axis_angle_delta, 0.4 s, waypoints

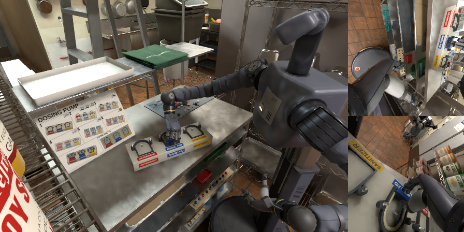R 503 -133 84, 21 12 -97, -41 91 2, 24, tips 14 27 124, 24 66 125, 7 67 126, -10 40 66, -21 39 59. L 193 176 101, -13 -99 -5, -51 3 86, 96, tips 15 12 123, 21 -106 124, 4 -106 125, -13 -107 122, -28 -104 102. Base. Camera 531 671 771, -4 -83 -56, -100 6 -1

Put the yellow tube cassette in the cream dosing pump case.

right position: 0.0 0.0 2.1; rotation: -0.94 -0.30 -0.14 0.2; thumb: 0.0 0.1 0.0; middle: 0.0 0.0 0.0; ring: 0.0 0.0 0.0; little: 0.1 -0.1 0.0
base: 0.0 0.0 0.0
